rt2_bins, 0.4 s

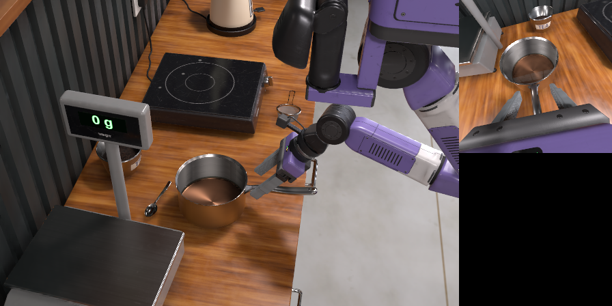R 547 -86 98, 62 2 -78, 2 -100 -1, 70. Camera 434 927 1141, 13 -72 -68, -98 -18 0

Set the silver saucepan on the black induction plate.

0 129 130 127 127 126 126 93
